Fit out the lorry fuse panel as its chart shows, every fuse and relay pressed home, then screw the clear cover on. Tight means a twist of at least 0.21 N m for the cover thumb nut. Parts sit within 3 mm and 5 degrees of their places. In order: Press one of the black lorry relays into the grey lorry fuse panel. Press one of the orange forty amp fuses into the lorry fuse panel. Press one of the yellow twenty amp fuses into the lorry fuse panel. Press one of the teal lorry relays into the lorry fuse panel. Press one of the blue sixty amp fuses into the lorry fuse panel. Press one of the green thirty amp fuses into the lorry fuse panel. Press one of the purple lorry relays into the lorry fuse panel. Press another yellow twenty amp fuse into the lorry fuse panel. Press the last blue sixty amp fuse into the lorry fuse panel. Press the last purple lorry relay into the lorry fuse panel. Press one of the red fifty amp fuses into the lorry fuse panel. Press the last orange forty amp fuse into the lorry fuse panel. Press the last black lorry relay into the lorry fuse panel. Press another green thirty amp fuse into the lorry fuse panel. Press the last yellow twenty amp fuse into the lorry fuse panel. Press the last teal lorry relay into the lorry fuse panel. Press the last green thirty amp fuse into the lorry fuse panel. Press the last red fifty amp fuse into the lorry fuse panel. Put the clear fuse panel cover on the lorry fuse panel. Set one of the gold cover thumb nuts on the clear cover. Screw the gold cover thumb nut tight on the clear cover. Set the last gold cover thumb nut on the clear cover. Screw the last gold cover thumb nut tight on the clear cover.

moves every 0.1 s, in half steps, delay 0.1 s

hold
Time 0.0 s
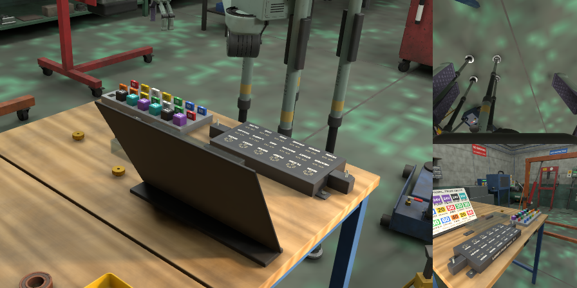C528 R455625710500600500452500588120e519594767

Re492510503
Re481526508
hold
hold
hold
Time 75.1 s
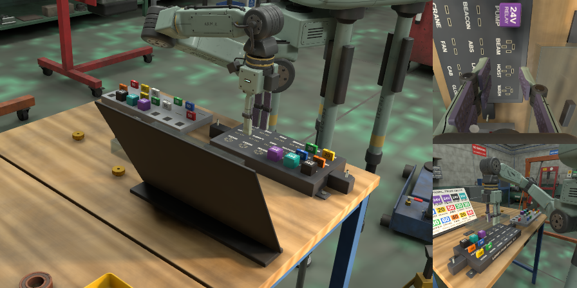C528 R524632531500600499436500423037e464597598

R423500579e489508624
R423500579e502500628
R423502579e512500629
R423500577e526494628
R423500579e538492627
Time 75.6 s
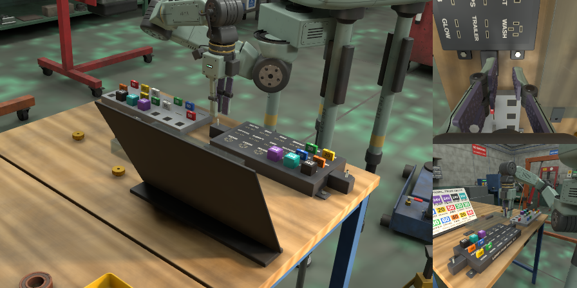C528 R505632550500600499436500423021e464598626

R421500580e545494618
R423500577e552492606
R421500578e551502596
R423500579e556500585
R425502577e561490577
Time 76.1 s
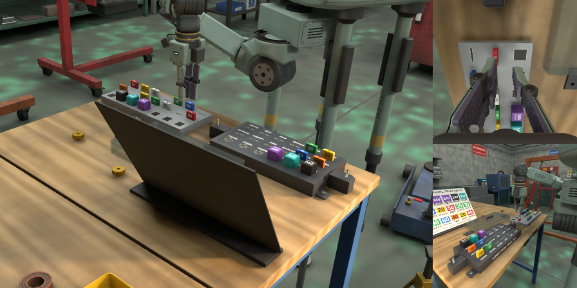C528 R482632573500600500437500423021e479598662

R423500577e558492565
R423502575e545504550
R421506578e546498544
R432514569e538502537
R447524555e521516526
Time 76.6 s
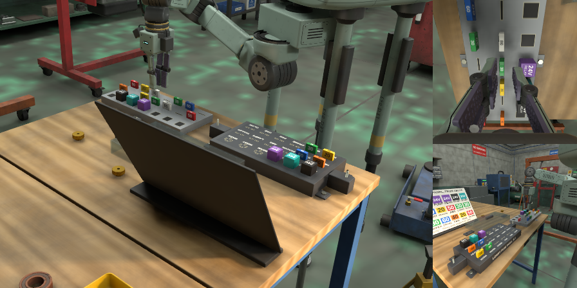C528 R463633592501600500437500423021e490597675

R463532536
R483530514
R496520502
hold
hold
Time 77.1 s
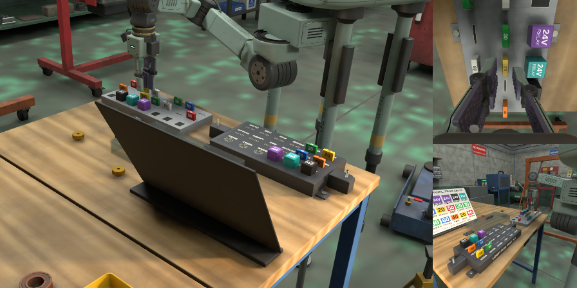C528 R454640601500600500436500423021e493602679

hold
R500518498
R500534498
R500532498
R500520500e502504504
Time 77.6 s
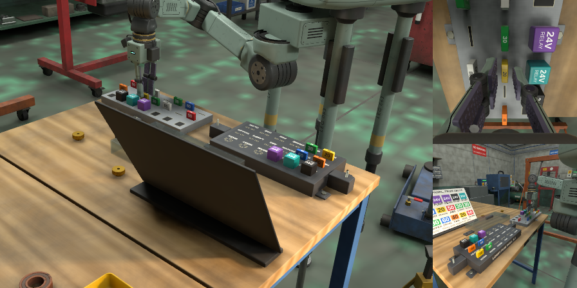C528 R454645600500600500436500423021e492605680

R502510500
hold
R500500500
R500500500500502500479
hold
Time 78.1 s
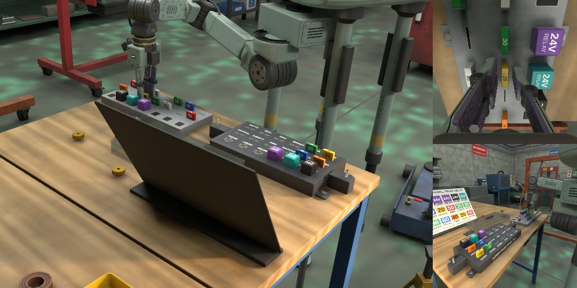C528 R455646600500600500436500423020e493605680

R500500500500500500500
hold
hold
hold
hold
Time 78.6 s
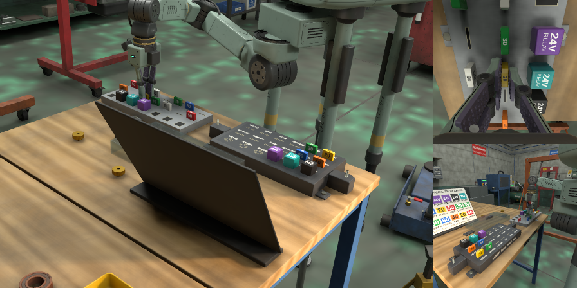C528 R455646600500600500436500423008e493605680

hold
R500498500
R500486500
R502470498
R509446491
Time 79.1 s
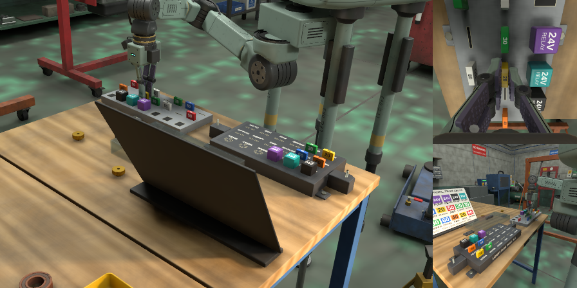C528 R455643600500600500436500423008e493603680

R522428482e500456482
R543434464e500450478
R563454446e495454472
R575478437e489462469
R580494432e487466467
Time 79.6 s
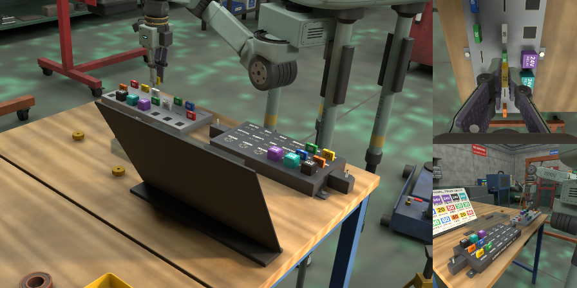C528 R468629589499600501436500423008e492591673

R582500432e485466463
R582500432e470482455
R582502430e453496444
R582502430e439508429
R582500430e449494422
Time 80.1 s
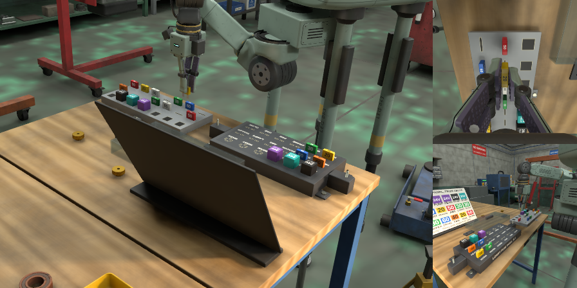C528 R490628571499600501436500423008e482587659

R582500430e448498410
R582502430e442508397
R580502432e449508388
R580500432e463500383
R584500430e472500374
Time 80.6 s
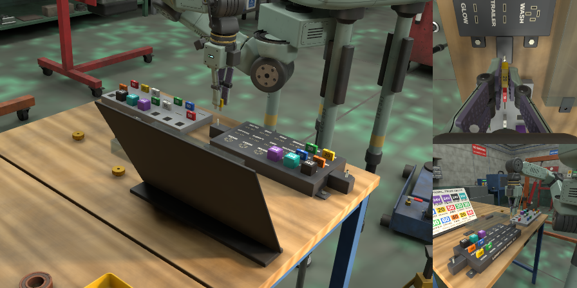C528 R512628553499600501436500423008e470586630

R582502430498498498500e482504369
R578502433e494504374
R580500432e504508369
R582500430e512514366
R580506430e524512373
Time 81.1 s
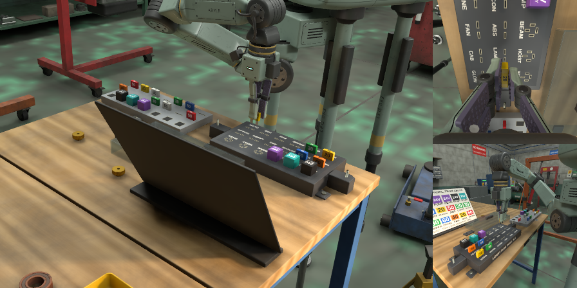C528 R535629534500600500437500423008e470587594

R575512437e532502395
R558528450e522522414
R539540466e510536437
R518540482
R506526495
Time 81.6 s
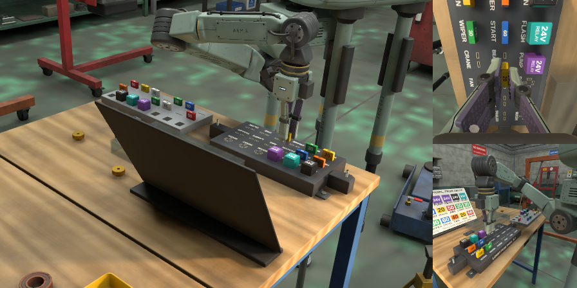C528 R549636523500600500437500423008e475592573

hold
R498504500
hold
hold
R502504500
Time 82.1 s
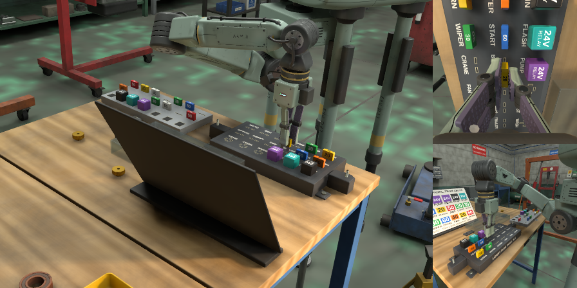C528 R549638523500600500437500423008e475593573

R502510498
R502520498
R500528500
R500536500
R500540500
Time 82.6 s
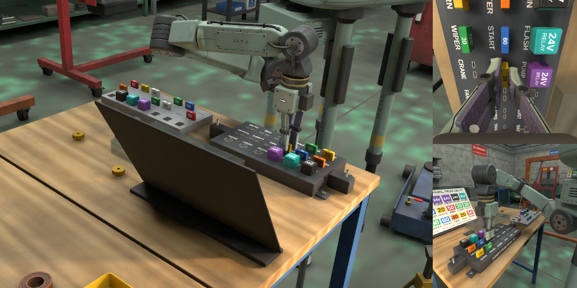C528 R549642523500600499437500423008e474595572

R500534500
hold
hold
R500516500
R500500500e500494504
R500496500
